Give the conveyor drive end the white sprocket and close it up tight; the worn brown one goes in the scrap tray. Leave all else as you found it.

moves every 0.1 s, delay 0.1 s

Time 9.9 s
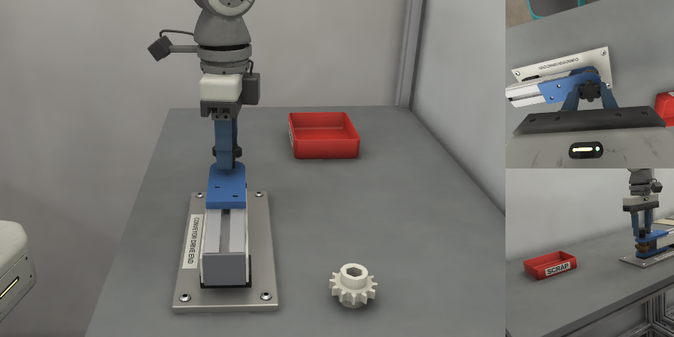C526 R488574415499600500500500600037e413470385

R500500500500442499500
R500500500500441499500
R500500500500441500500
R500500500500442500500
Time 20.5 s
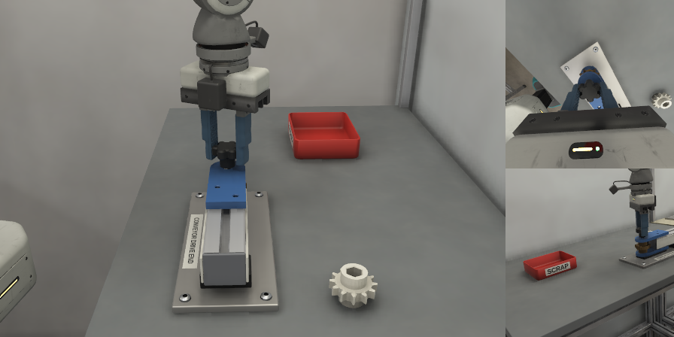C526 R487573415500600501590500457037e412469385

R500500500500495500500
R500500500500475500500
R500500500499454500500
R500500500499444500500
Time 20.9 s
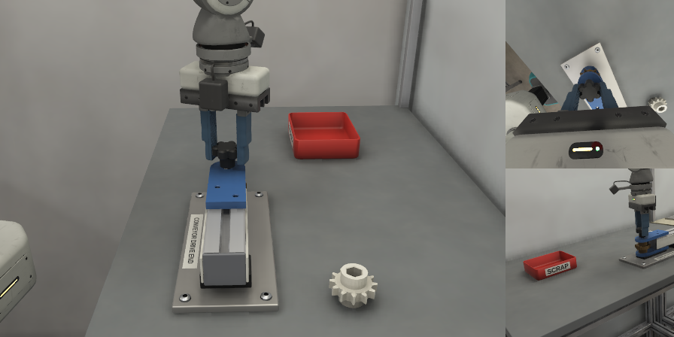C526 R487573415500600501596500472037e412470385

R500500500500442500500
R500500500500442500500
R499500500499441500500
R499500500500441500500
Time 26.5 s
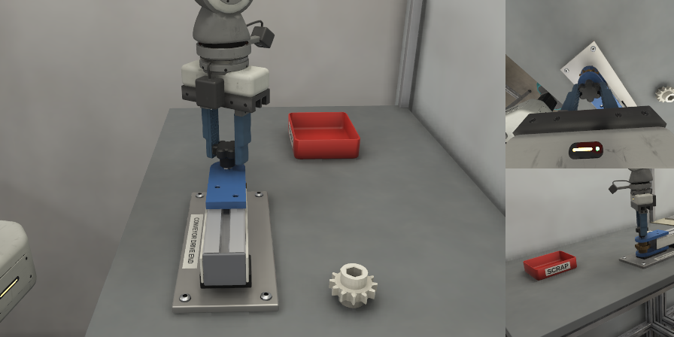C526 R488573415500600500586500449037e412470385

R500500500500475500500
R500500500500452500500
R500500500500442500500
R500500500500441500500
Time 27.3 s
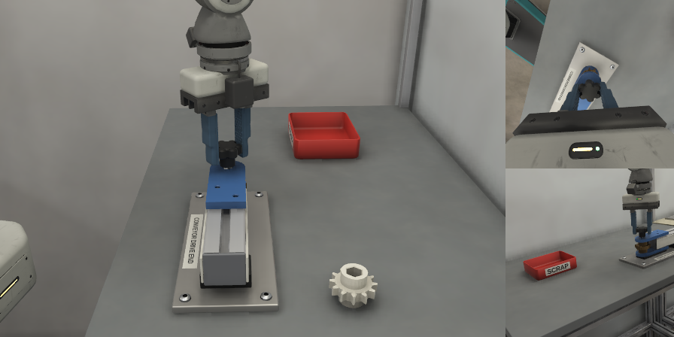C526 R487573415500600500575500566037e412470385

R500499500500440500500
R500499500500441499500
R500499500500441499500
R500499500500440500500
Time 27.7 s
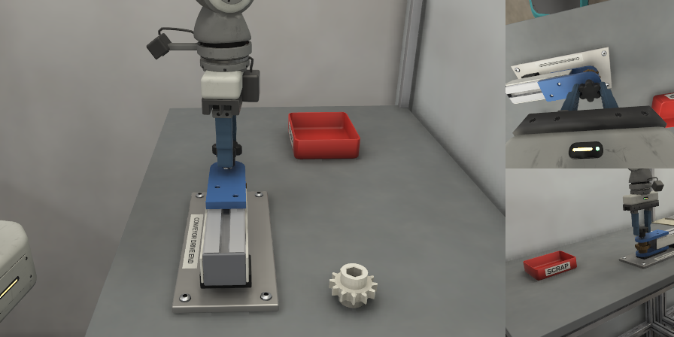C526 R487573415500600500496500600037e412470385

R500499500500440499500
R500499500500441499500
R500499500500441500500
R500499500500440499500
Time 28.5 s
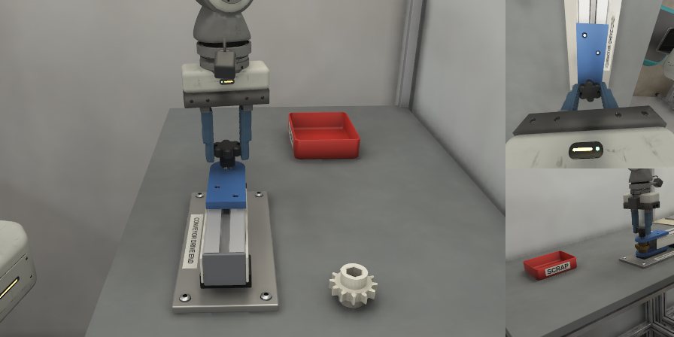C526 R487573415500600500404500474037e412470385

R500498500500440499500
R500498500500440499500
R500498500500441499500
R500498500500445499500
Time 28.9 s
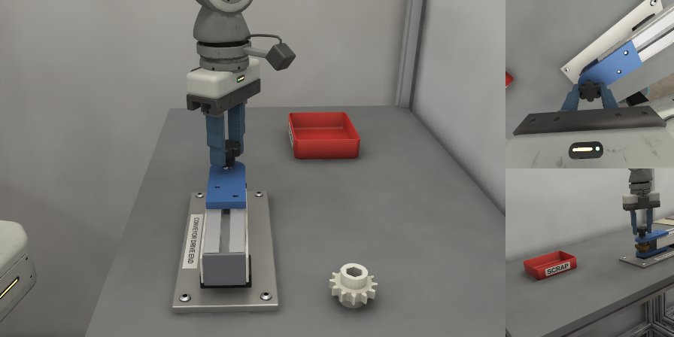C526 R487573415500600500460500408037e412469385

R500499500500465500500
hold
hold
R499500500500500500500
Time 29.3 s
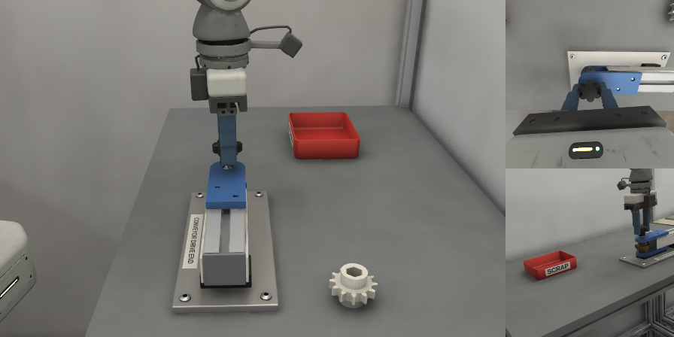C526 R488572415500600500512500401037e412469385

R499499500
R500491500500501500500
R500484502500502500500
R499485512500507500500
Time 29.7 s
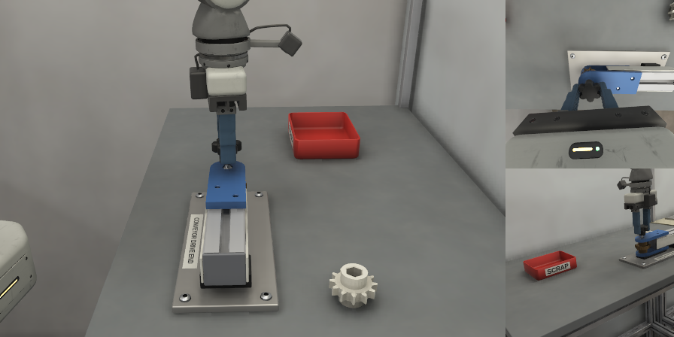C526 R488571415500600500512500401037e411469385

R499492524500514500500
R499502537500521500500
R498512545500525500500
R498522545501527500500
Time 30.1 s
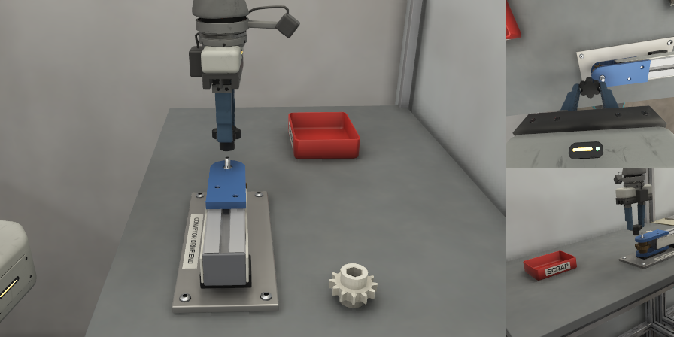C526 R487567424500600500492500400037e411470388

R499531539501527500500
R499538528501526500500
R499542518501525500500
R499537509500520500500
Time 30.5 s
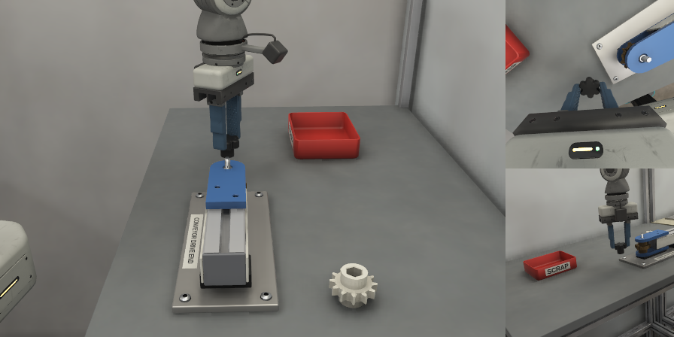C526 R486580441500600500454500411037e418475398

R499529503500514500500
R499519501500508500500
R500511500500503500518
R500512500
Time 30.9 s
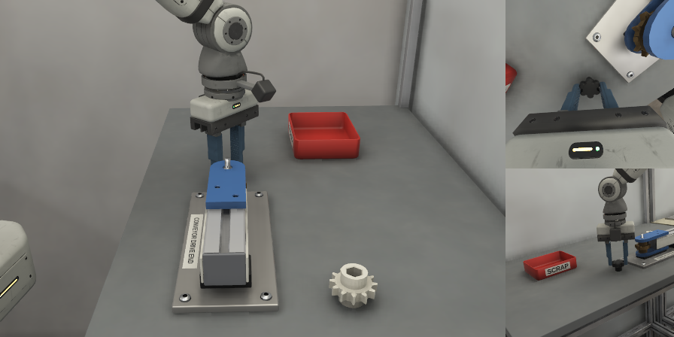C526 R486591444501600500435500424037e423479402

hold
hold
hold
hold
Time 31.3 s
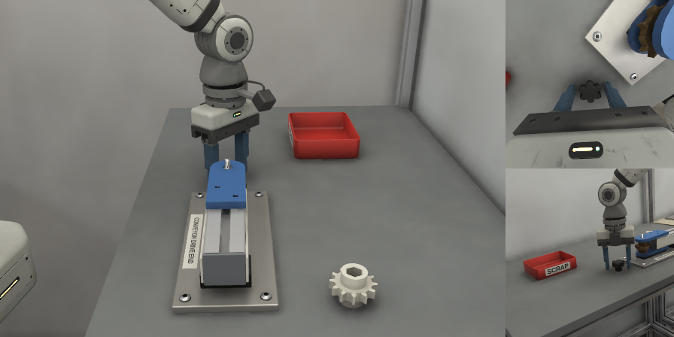C526 R486595444500600500434500424056e425480403

hold
hold
hold
R500491500
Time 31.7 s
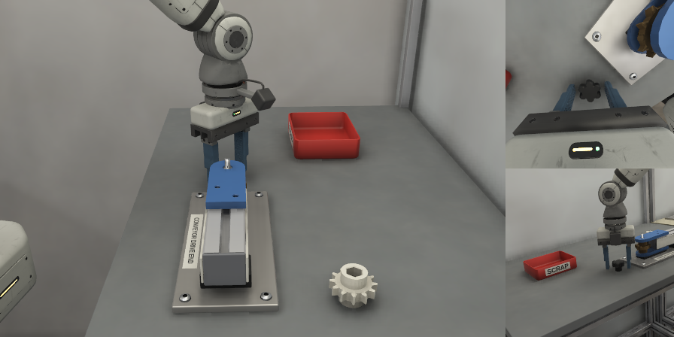C526 R486594444500600500435500424056e424480403

R500480500
R500472498501504500500
R500469494501510500510
R501468481500516500500
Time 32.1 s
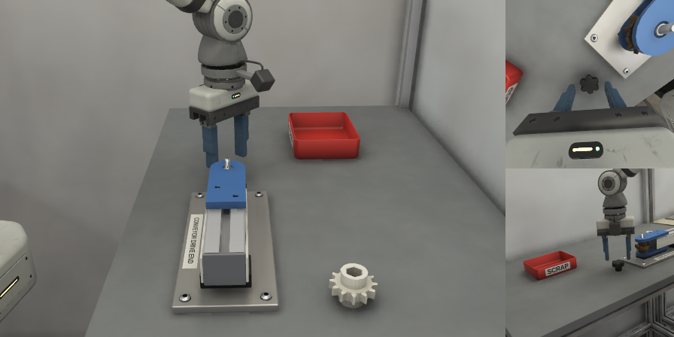C526 R486585443500600500431500427056e421477401

R501469468500521500500
R501475459500524500500
R501481454500524500500
R502486452499524500500
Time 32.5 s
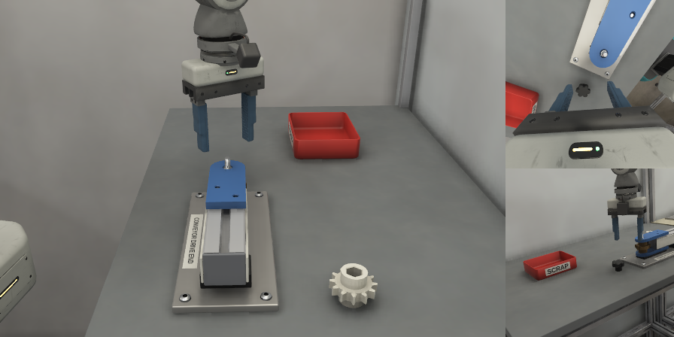C526 R486573429500600501412501453066e414472392

R502490452499524500500
R501496456500522500500
R501502462500519501500
R501511475499514501500
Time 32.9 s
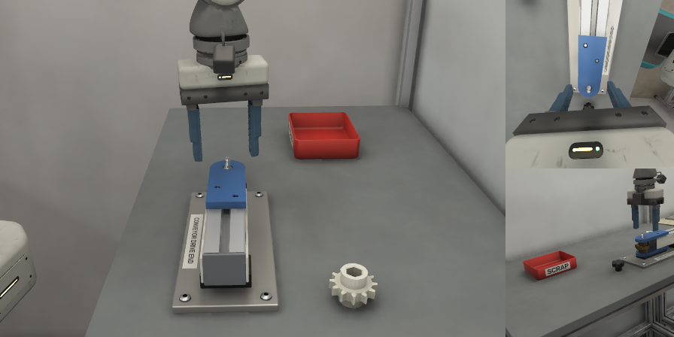C526 R487570409501600501401501485066e410468383

R500519487499509500500
R500518495
R500513499500501500460
R500507500500501500460
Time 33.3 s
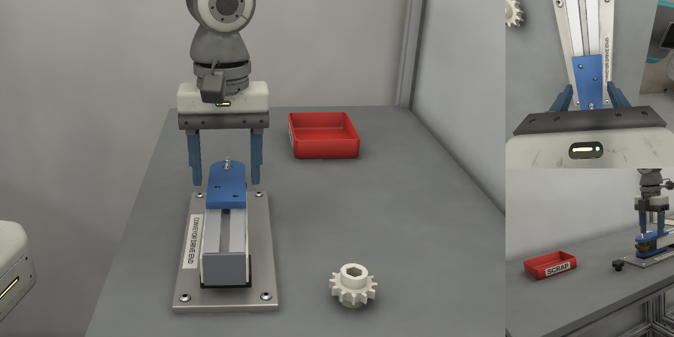C526 R488577403500600500400500497066e412469382

R500502500500500500460
R500499500500500500460
R500499501500500500460
R500499501500500500490
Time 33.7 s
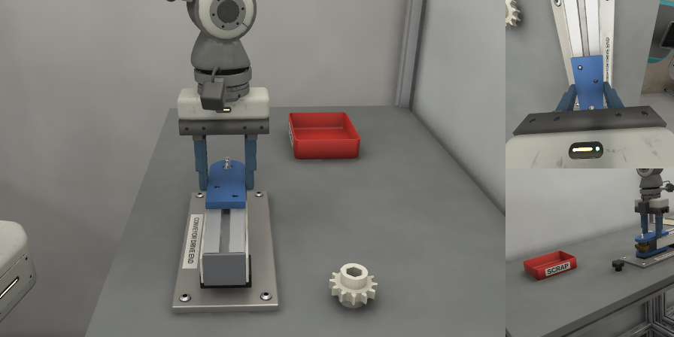C526 R488578403500600500400500498050e413469382

R500499500500500500490
R500499500500500500490
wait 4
R500490500
R500481500
R500476501
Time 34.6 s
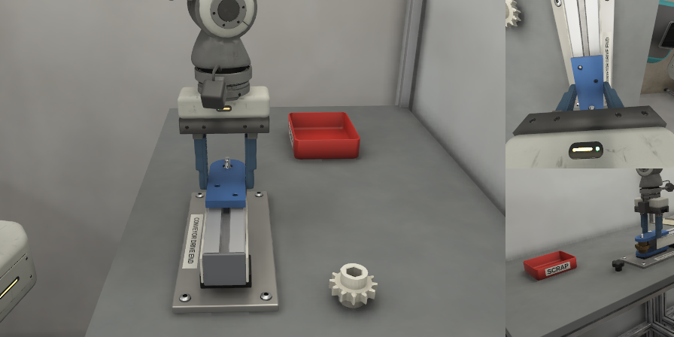C526 R488577403500600500400500498050e412469382

R504476501
R516484501
R528496502
R539509504
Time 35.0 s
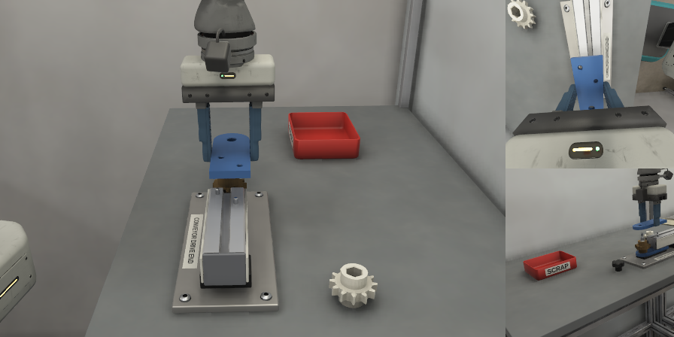C526 R491567404500600500400500498050e411469381

R545518504
R545525503500500499500
R542530503
R533535503
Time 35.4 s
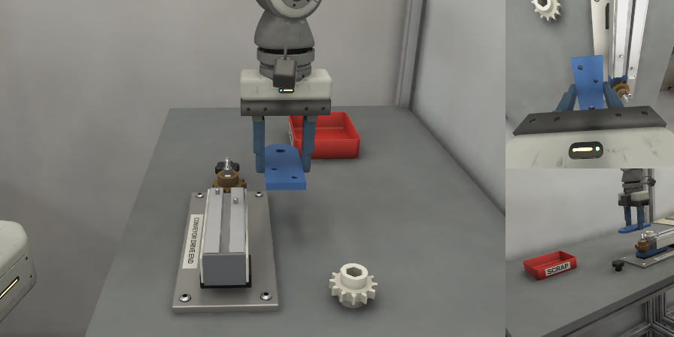C526 R509574406499600500400499498050e428477385

R525538502
R514535501
R506529501
R501519500
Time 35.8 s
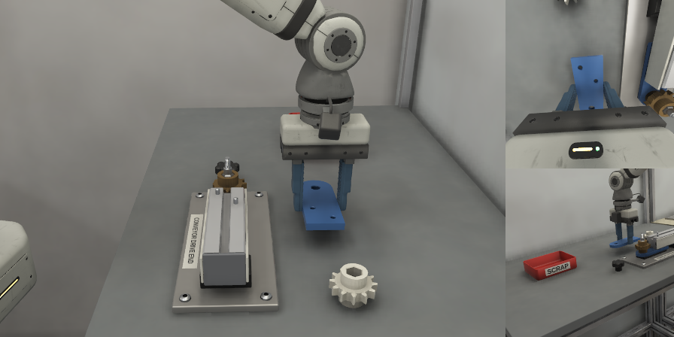C526 R520590407500600500400500497050e441487388

R500511500500500500516
hold
R500501500
hold
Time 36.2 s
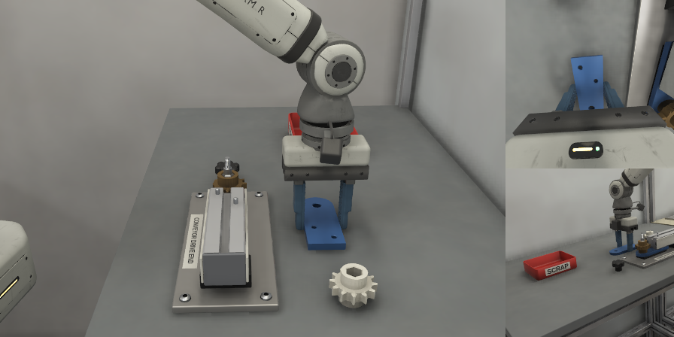C526 R521596407500600500400500497058e444489388

hold
hold
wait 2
R499489500
R498476501
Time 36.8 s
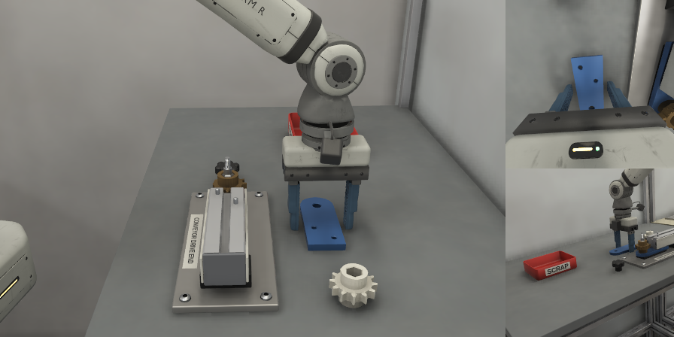C526 R521596407500600500400500498066e444489388

R492463502
R484457504500500500480
R472458507
R462464510
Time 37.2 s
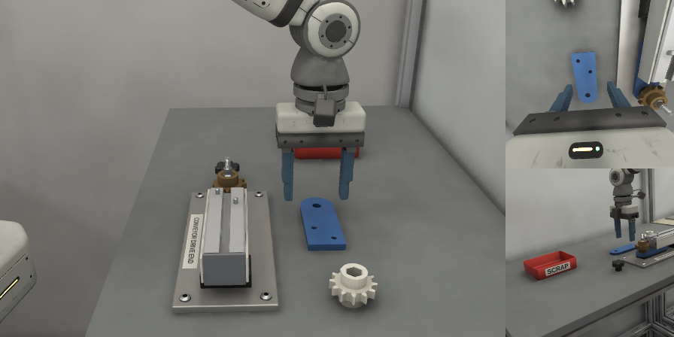C526 R517582408500600500400500498064e436483387

R455472511
R452480512
R456494511
R464508509
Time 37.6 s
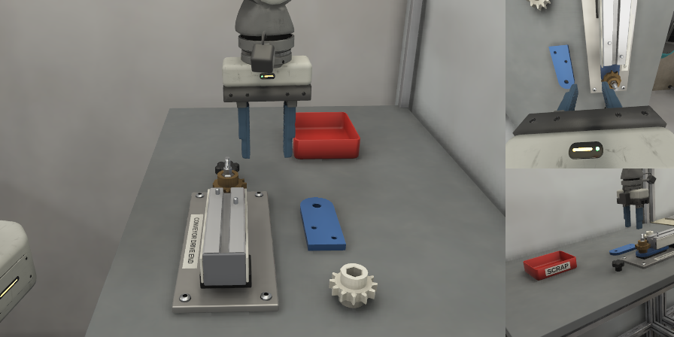C526 R496569413501600500400501497046e415471385

R477522506
R488529503
R496526501
R499518500
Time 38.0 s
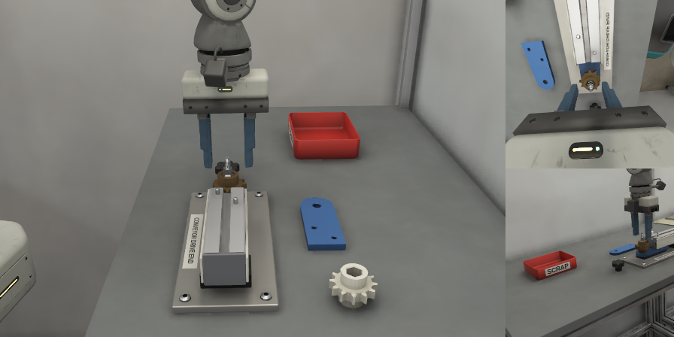C526 R488577415500600500400500498046e414470386

R500508500
hold
R500500500
R500500500500500500460
R500500500500500500460
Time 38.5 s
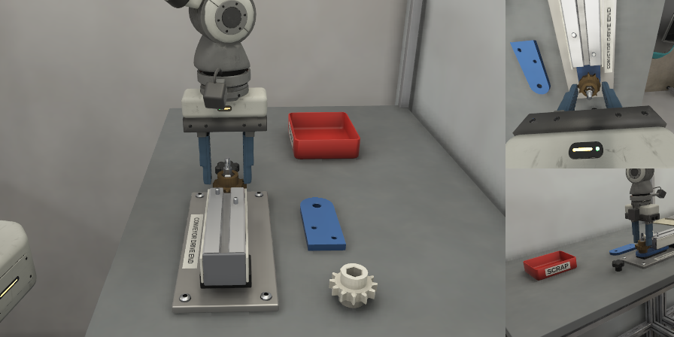C526 R487582415500600500400500498046e416471387

R500500500500500500460
R500500500500500500460
R500500500500500500467
hold
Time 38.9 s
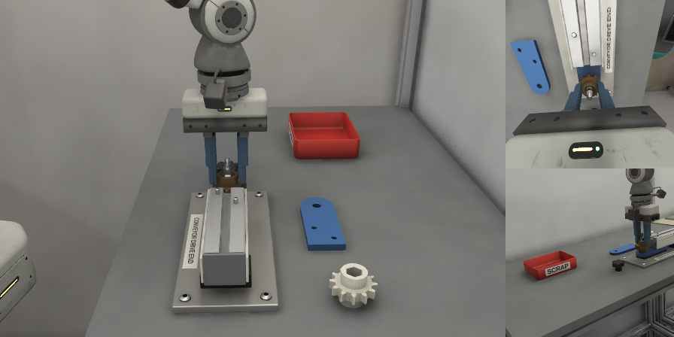C526 R487582415500600500400500498029e416471387

hold
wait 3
R500488500
R500477500
R499469500
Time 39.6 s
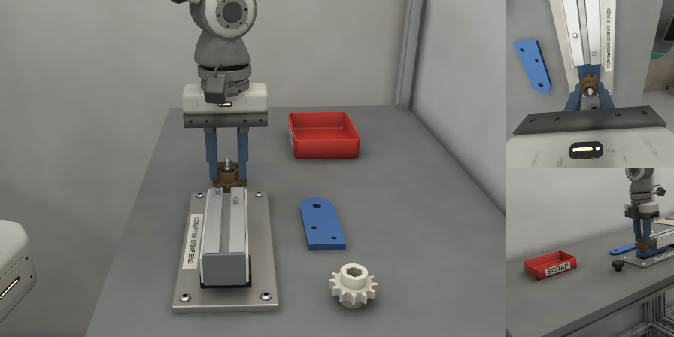C526 R488579415500600500400500498029e415471387

R500467500
R501467501
R502469504
R510477516
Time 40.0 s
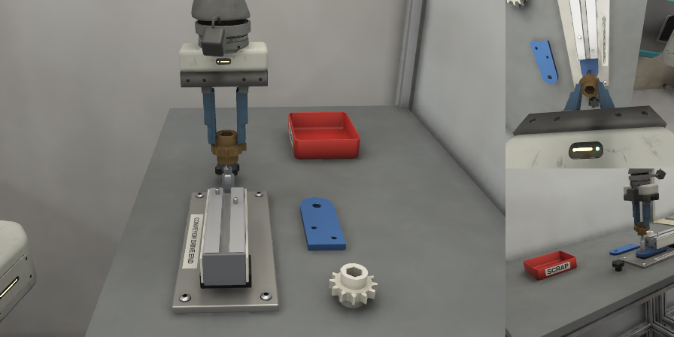C526 R488565415500600500400500498029e409468384

R518486529
R525496540
R528503546
R529507547
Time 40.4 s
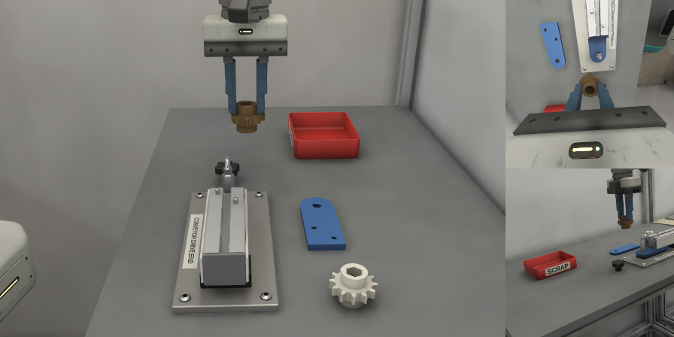C526 R496560429500600499400500498029e415471389

R529509547
R529510547
R529510547
R529511547
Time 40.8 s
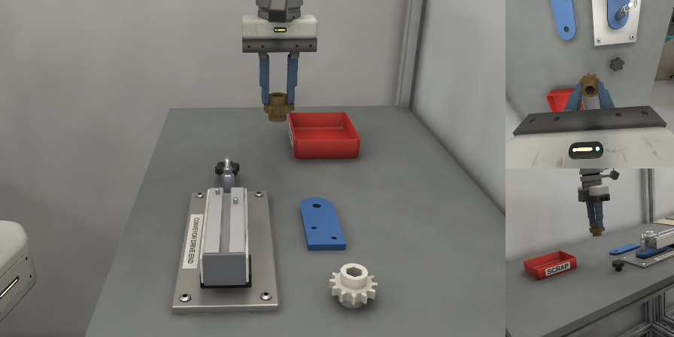C526 R508563450500600499400500498029e429482402

R529511546
R528512546
R527513545
R524515539
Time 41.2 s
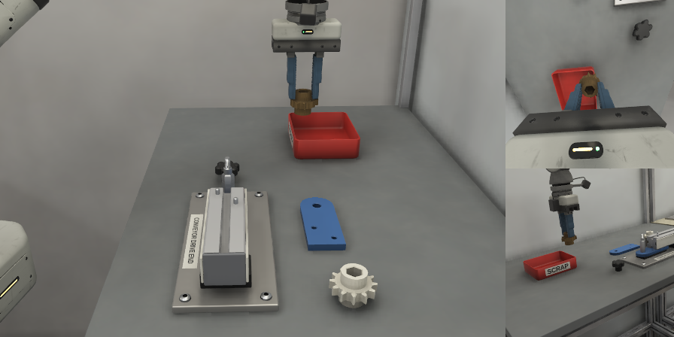C526 R520568470500600499400500498029e442500416

R519516530
R511515517
R504513507
R501507501
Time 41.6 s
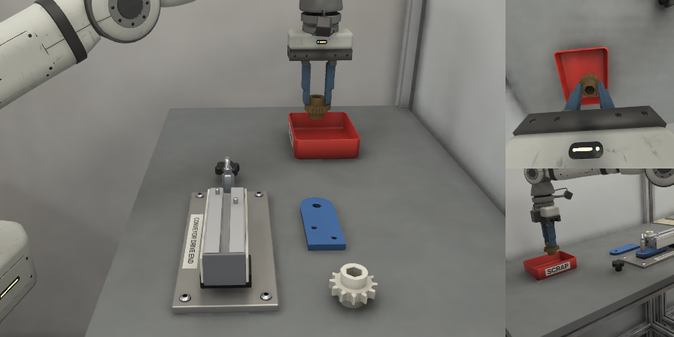C526 R526575481500600500400500498029e451521426

hold
hold
hold
R500499500
R500501500
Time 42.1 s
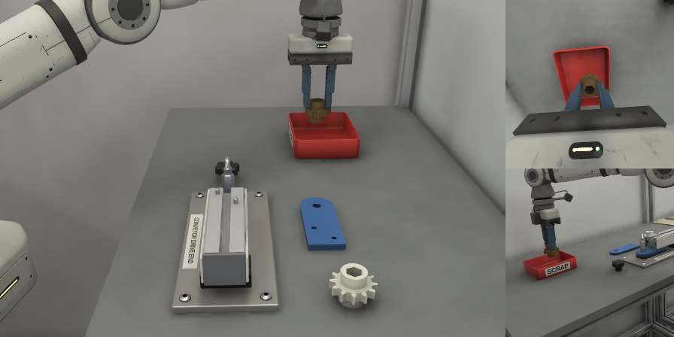C526 R526576481500600500400500498029e452522426

R500510500
R500519500
R500524500
R500523500
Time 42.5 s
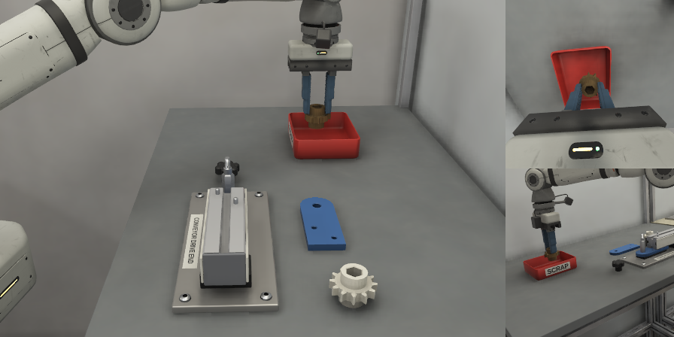C526 R526580482500600500400500498029e452522426

R500517500
R500510500500500500517
R500504500
hold
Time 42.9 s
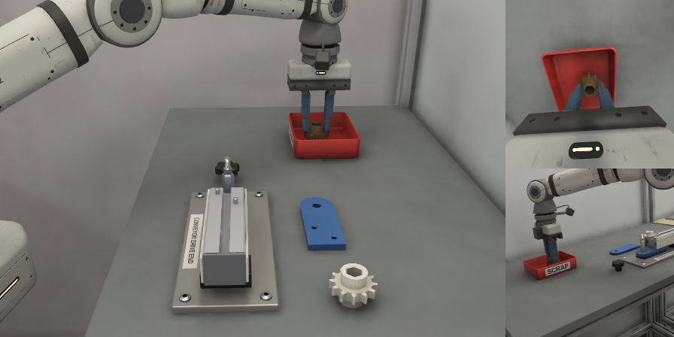C526 R526588482500600500400500498029e452523427

hold
hold
hold
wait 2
R500489500
